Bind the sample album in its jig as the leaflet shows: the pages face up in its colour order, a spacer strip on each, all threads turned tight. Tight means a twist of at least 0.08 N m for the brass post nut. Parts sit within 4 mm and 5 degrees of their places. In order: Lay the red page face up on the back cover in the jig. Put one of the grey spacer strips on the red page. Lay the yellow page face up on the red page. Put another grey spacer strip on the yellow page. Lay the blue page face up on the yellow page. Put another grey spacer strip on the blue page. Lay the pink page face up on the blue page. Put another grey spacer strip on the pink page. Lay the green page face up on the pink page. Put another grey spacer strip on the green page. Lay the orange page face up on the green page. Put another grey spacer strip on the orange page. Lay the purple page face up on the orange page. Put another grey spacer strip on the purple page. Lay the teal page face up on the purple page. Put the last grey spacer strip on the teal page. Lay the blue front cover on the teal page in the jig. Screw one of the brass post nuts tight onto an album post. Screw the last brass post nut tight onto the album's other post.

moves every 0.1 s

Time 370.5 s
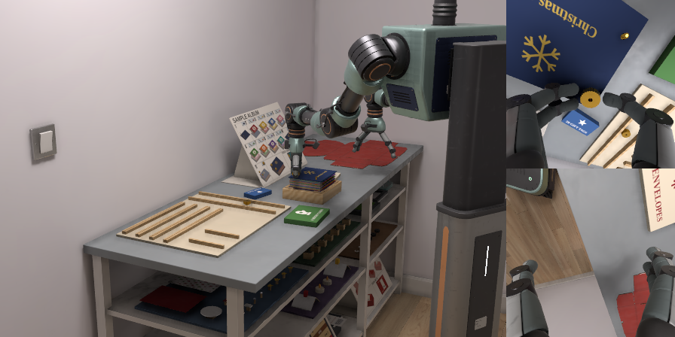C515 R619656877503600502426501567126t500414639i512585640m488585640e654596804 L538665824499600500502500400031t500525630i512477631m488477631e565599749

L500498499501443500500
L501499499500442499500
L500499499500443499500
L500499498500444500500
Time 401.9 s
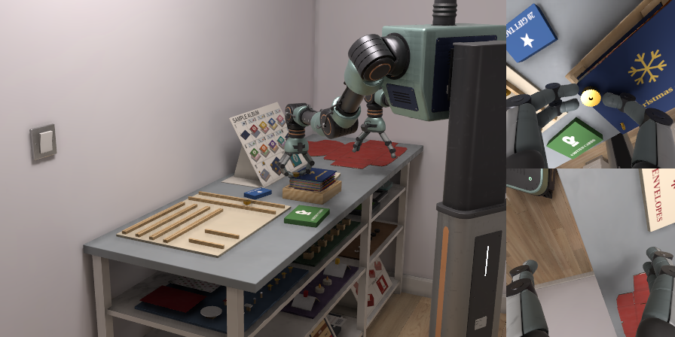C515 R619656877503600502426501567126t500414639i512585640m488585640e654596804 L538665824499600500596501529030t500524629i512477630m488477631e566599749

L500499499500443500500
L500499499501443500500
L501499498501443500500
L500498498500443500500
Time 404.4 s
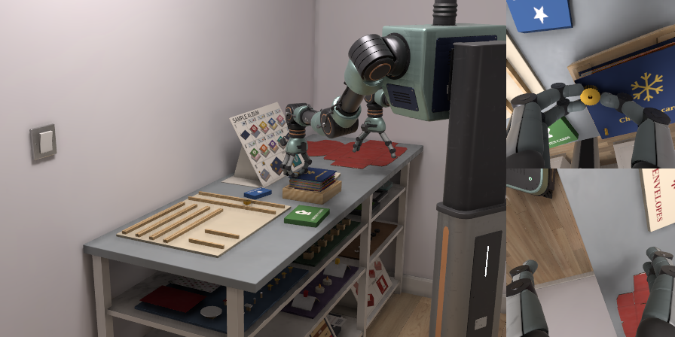C515 R619656876503600502426501567126t500414639i512585640m488585640e654596804 L538665824500600500584500555018t500520629i512483631m488487630e566599749

L500498500500557500500t500493497i500507497m500504498
L500498500500558500500
L501498500500557500500t500494498i500507497m500505498
L501498500500558500500
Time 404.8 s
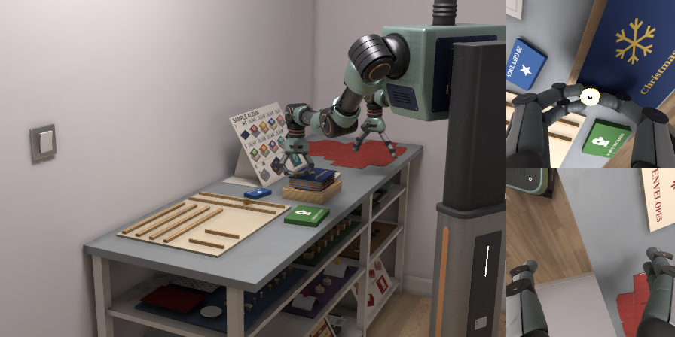C515 R618656876503600502426501567126t500414639i512585640m488585640e654596804 L538665824499600500599501486016t500519629i512484631m488487630e565599749

L502498500500557500500i500508497m500506498
L502498500500558500500
L503498500500558500500
L503498500500558500500
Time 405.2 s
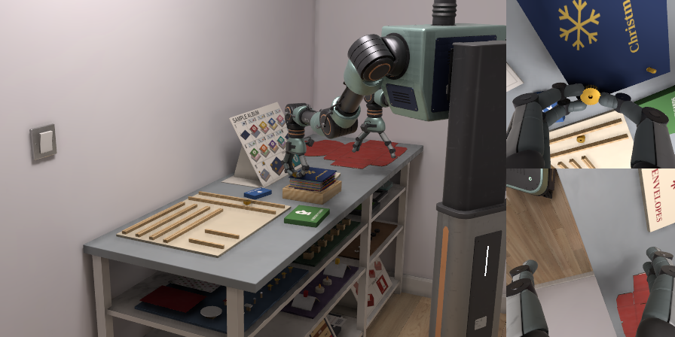C515 R618656877503600502426501567126t500414639i512585640m488585640e654596804 L537665824499600500548501412016t500519629i512484631m488488631e565599749

L504499500500557500500
L504499499500557500500
L504499499499557499500
L504499498499556500500
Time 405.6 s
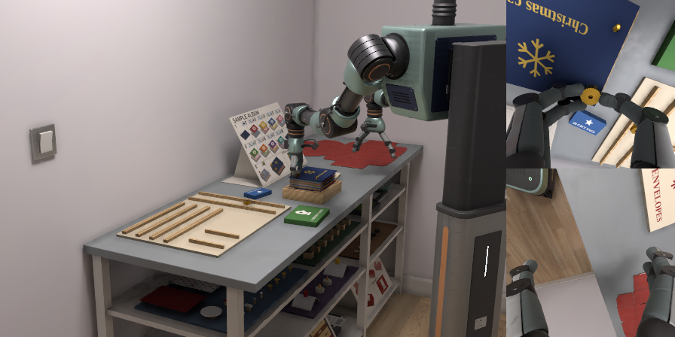C515 R618656877503600502426501567126t500414639i512585640m488585640e654596804 L537665825499600500479500402016t500519629i512484631m488488631e565598749

L504499498499557500500
L504499497499558500500
L504499497499557500500
L503499496500558500500
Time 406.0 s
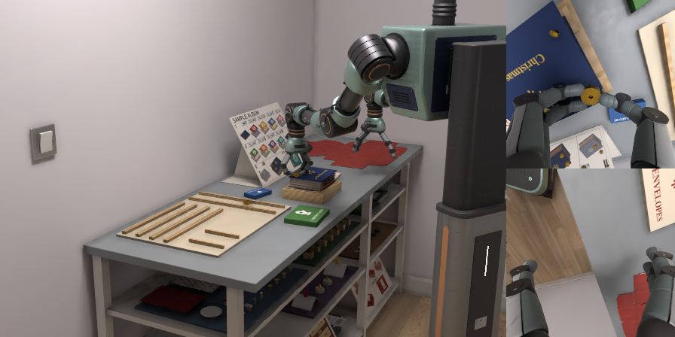C515 R619656877503600502426501567126t500414639i512585640m488585640e654596804 L538665825499600500410499457015t500519629i512484631m488488631e565598750

L503500496499557500500
L502500496499558500500t500493497i500508497
L501500496499557500500
L500498497500491500500i500511496m500500499
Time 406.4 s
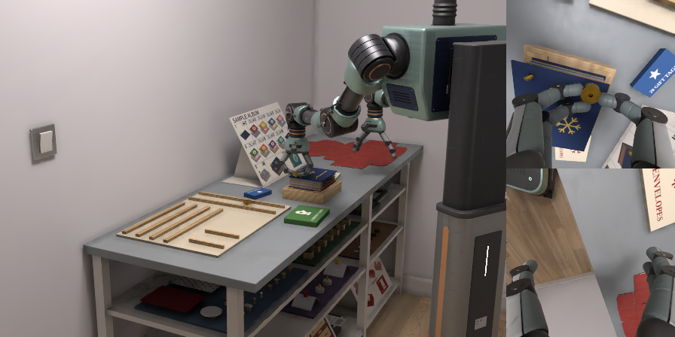C515 R619656877503600502426501567126t500414639i512585640m488585640e654596804 L538665825500600500405499531012t500518629i512483632m488493628e566598750

hold
hold
L500499497
hold
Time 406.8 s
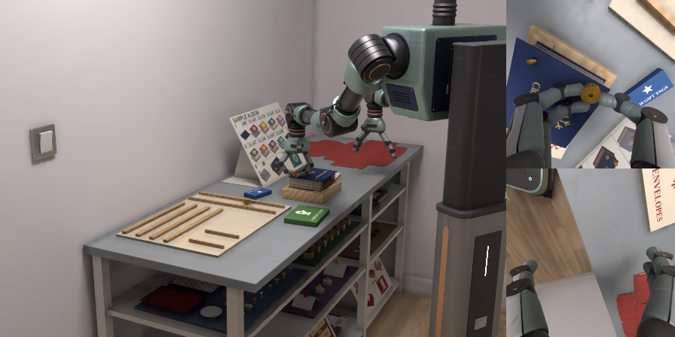C515 R619656877503600502426501567126t500414639i512585640m488585640e654596804 L538664825499600500400499501013t500518630i512484632m488492628e565598750

Lt500493496i500511494m500500501
L500499497500498500500t500495497i500508496
L500499497500496500500t500498499i500503499
L500499497500494500500t500501500i500499500m500499499
L500499497500491500500t500502500i500498500m500498499
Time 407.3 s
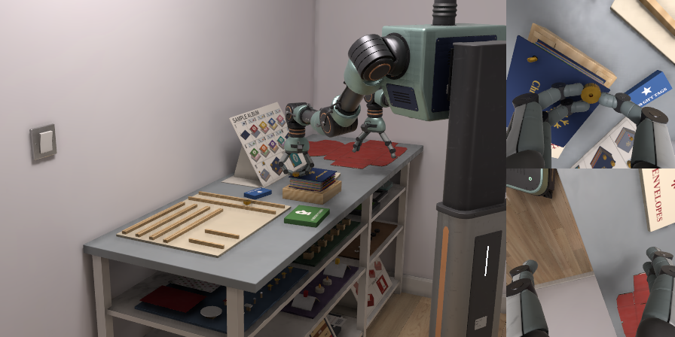C515 R619656877503600502426501567126t500414639i512585640m488585640e654596804 L538664825499600500400499496015t500519630i512483632m488491629e565598750

L501499497500488500500t500503500i500497500m500496500
L501498497500483500500t500504500i500496500m500496500
L501498498500480500500t500507500i500494499m500487501
L501499499501486500500i500496498
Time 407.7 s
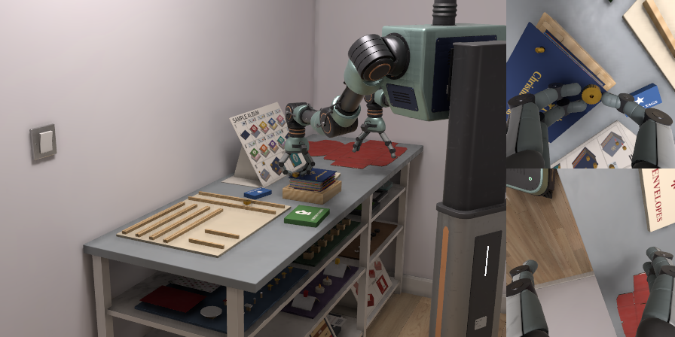C515 R619656876503600502426501567126t500414639i512585640m488585640e654596804 L538664825499600500403499474025t500524630i512478632m488485629e565598750

Lt500501499m500492501
L500499498500499500500t500498499i500500499
hold
Lt500493500i500504500m500503501
